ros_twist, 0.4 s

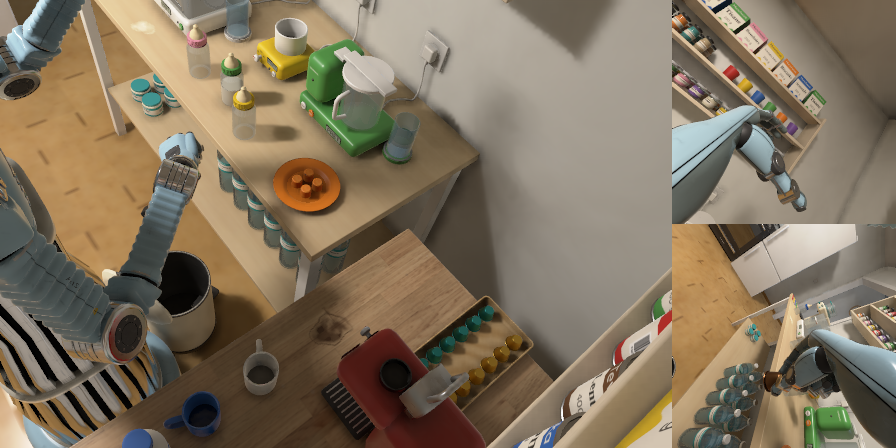R 412 29 1026, 44 -9 -89, 18 98 -1, 0, tips 18 71 128, 17 107 128, 6 61 80, -10 64 58, -22 62 51. L 538 75 1518, 27 -96 2, -87 -25 -43, 108, tips 16 -23 126, 25 -155 127, 7 -155 127, -11 -156 122, -28 -156 103. Camera 89 -697 1994, 43 36 -83, 78 -62 13

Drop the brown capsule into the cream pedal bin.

right_twist: {linear: {x: -0.040, y: 0.145, z: -0.184}, angular: {x: 0.00, y: -0.01, z: 0.20}}
right_gripper: {position: 0.000}
right_thumb: {thumb_x: 0.000, thumb_y: 0.000, thumb_z: 0.000}
right_index: {index_x: 0.000, index_y: 0.000, index_z: 0.000}
right_middle: {middle_x: 0.000, middle_y: 0.000, middle_z: 0.000}
right_ring: {ring_x: 0.000, ring_y: 0.000, ring_z: 0.000}
right_little: {little_x: 0.000, little_y: 0.000, little_z: 0.000}
left_twist: {linear: {x: 0.000, y: 0.001, z: 0.000}, angular: {x: 0.00, y: 0.00, z: 0.00}}
left_gripper: {position: 0.108}
left_thumb: {thumb_x: 0.000, thumb_y: 0.000, thumb_z: 0.000}
left_index: {index_x: 0.000, index_y: 0.000, index_z: 0.000}
left_middle: {middle_x: 0.000, middle_y: 0.000, middle_z: 0.000}
left_ring: {ring_x: 0.000, ring_y: 0.000, ring_z: 0.000}
left_little: {little_x: 0.000, little_y: 0.000, little_z: 0.000}
